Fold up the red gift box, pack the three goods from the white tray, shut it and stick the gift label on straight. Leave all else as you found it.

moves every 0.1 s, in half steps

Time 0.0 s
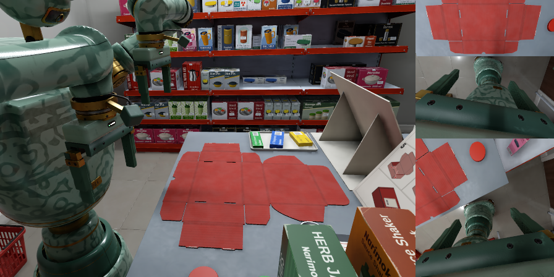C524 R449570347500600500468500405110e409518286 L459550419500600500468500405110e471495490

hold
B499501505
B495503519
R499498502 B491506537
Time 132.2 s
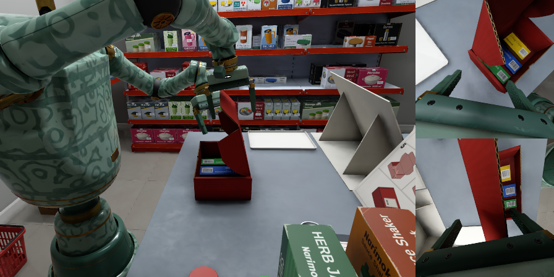C524 R511567427516599500401516501108e473493363 L501591456530585457416502446100e436568527

L514500495502540501500e525496484
L512500495502538501500e525498482
L512500495502538501500e528494481
L512502495502538501500
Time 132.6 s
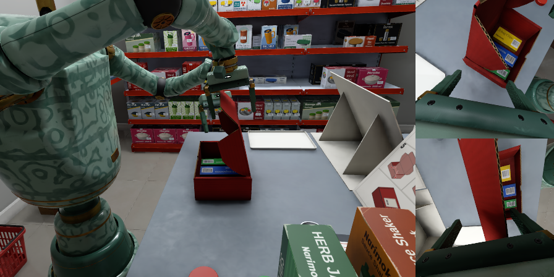C524 R511567427516599500401516501108e473493363 L504591455515586452404502472100e442567523

L512506493502538501500
L510512486502536501500
L507516481504532501500
L504510486502520501500
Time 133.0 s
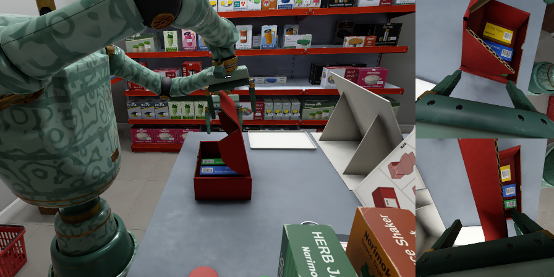C524 R511567427516599500401516501108e473493363 L507594453501587451400501499100e448566518

hold
hold
L498500499
L496502499
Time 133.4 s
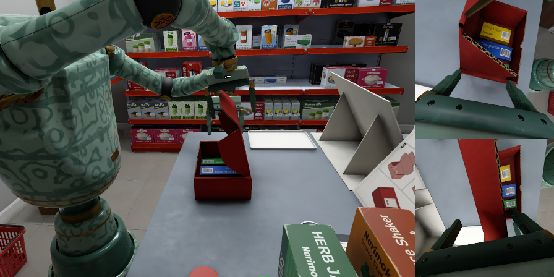C524 R511567427516599500401516501108e473493363 L507594452500587451400501502100e449566517

L489510493500502500500
L482518489500506500500
L484520490
L494520492
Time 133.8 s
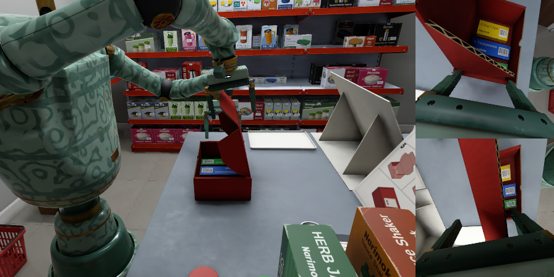C524 R511567427516599500401516501108e473493363 L504597451498587451400501504100e448568517

L499518496
L499514498
L498514499
L498518499
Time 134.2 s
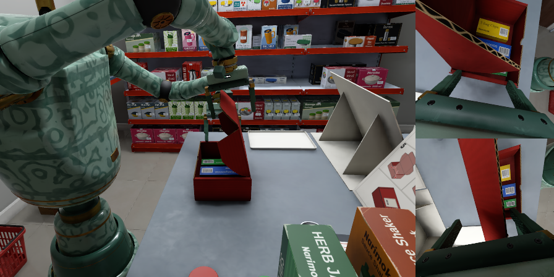C524 R511567427516599500401516501108e473493363 L504599450498587450400500504100e447569516

L498518499
hold
hold
hold
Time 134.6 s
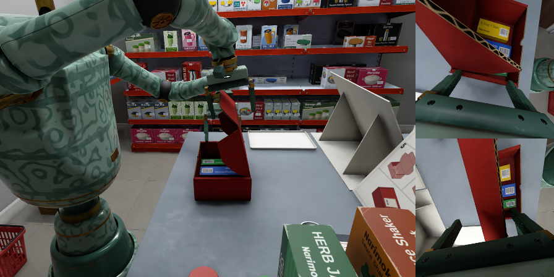C524 R511567427516599500401516501108e473494363 L504599450498586450400500504100e447569516

hold
R477508500501502502500
R453514498501504504500
R442514499501504511500
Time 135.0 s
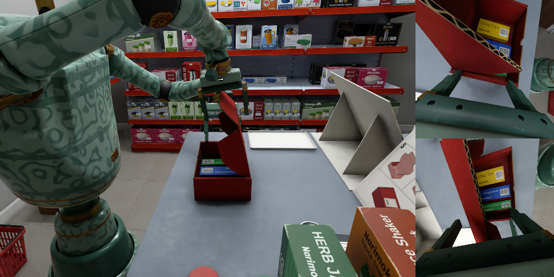C524 R506569427514599500401514503108e473493362 L504599450498586450400500504100e447569516

R440510501501504519500
R442508501501502529500
R446506502501500533500
R450508503501500535500
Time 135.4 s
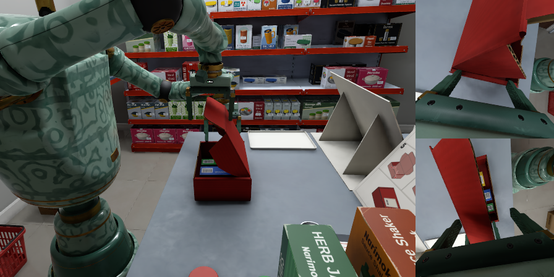C524 R493570427493600501400493504108e474495360 L504599450498586450400500504100e447569516

R452514502501500535500
R454516502502500538500
R458516501503500536500
R475510502502500523500
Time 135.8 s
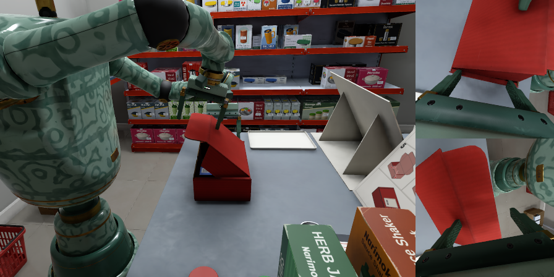C524 R484573427469595502405469504108e476502360 L504599450498587450400500504100e447569516

R489504501
hold
hold
R511502499500500506487
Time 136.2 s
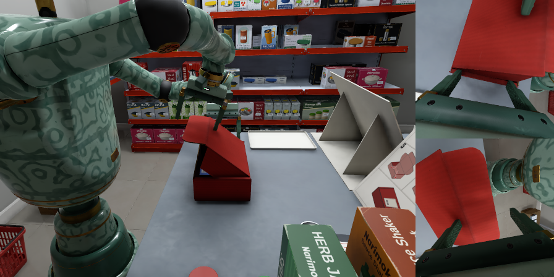C524 R483573427467594502406467504107e476503360 L504599450498587450400500504100e447569516

R521504499499500510467
R525508500501500513500
R523508500500500508493
R515510498499500496500
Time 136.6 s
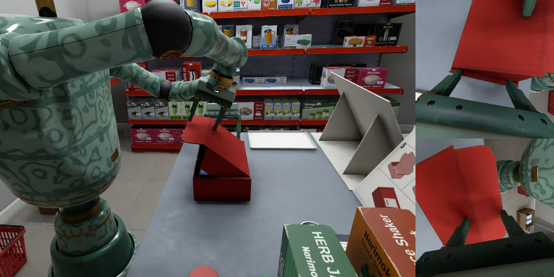C524 R488575427461592502408461504068e476506364 L504599450498587450400500504100e447569516

R506510500500500484500
R502510499500500477500
R502512499498500475504
R504518499498500470500
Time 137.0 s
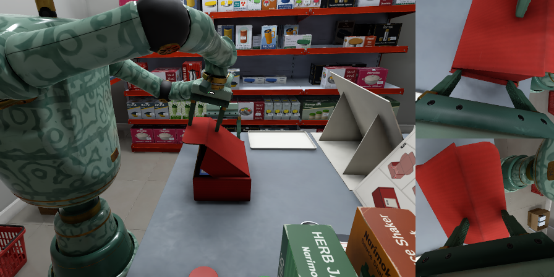C524 R488577427478597501403478504072e476503361 L504599450498586450400500504100e447569516

R511522499499500467500
R515524498499500467500
R519526499498500470500
R525526498498500475500
